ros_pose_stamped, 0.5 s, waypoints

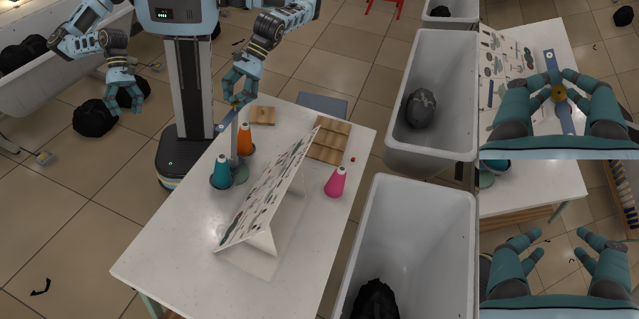R 543 -108 251, 63 17 -76, 63 -69 36, 50, tips 18 -33 131, 19 33 131, -19 33 131, -19 -33 131. L 588 234 345, 49 -42 -76, -65 -76 0, 1, tips 19 11 128, 19 -6 126, -19 -20 131, -19 20 131. Base. Camera 1357 250 942, -67 1 -74, -2 100 3
right_pose: {position: {x: 0.5427, y: -0.1076, z: 0.2510}, orientation: {x: 0.852, y: 0.392, z: 0.342, w: 0.056}}
right_gripper: {position: 0.0496}
right_thumb: {thumb_x: 0.0185, thumb_y: -0.0326, thumb_z: 0.1313}
right_index: {index_x: 0.0186, index_y: 0.0332, index_z: 0.1309}
right_middle: {middle_x: -0.0186, middle_y: 0.0328, middle_z: 0.1312}
right_ring: {ring_x: -0.0186, ring_y: -0.0330, ring_z: 0.1312}
left_pose: {position: {x: 0.5878, y: 0.2339, z: 0.3453}, orientation: {x: 0.879, y: -0.327, z: 0.325, w: 0.120}}
left_gripper: {position: 0.0007}
left_thumb: {thumb_x: 0.0185, thumb_y: 0.0108, thumb_z: 0.1277}
left_index: {index_x: 0.0186, index_y: -0.0060, index_z: 0.1261}
left_middle: {middle_x: -0.0186, middle_y: -0.0204, middle_z: 0.1308}
left_ring: {ring_x: -0.0186, ring_y: 0.0196, ring_z: 0.1307}
base: {forward: 0.0000, left: 0.0000, turn_left: 0.000}

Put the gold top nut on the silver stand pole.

right_pose: {position: {x: 0.5429, y: -0.1075, z: 0.2510}, orientation: {x: 0.852, y: 0.392, z: 0.342, w: 0.057}}
right_gripper: {position: 0.0500}
right_thumb: {thumb_x: 0.0185, thumb_y: -0.0328, thumb_z: 0.1314}
right_index: {index_x: 0.0186, index_y: 0.0333, index_z: 0.1308}
right_middle: {middle_x: -0.0186, middle_y: 0.0336, middle_z: 0.1313}
right_ring: {ring_x: -0.0186, ring_y: -0.0338, ring_z: 0.1313}
left_pose: {position: {x: 0.5877, y: 0.2336, z: 0.3280}, orientation: {x: 0.879, y: -0.327, z: 0.325, w: 0.120}}
left_gripper: {position: 0.0002}
left_thumb: {thumb_x: 0.0185, thumb_y: 0.0107, thumb_z: 0.1276}
left_index: {index_x: 0.0186, index_y: -0.0057, index_z: 0.1256}
left_middle: {middle_x: -0.0186, middle_y: -0.0049, middle_z: 0.1255}
left_ring: {ring_x: -0.0186, ring_y: 0.0047, ring_z: 0.1254}
base: {forward: -0.0001, left: 0.0002, turn_left: 0.000}
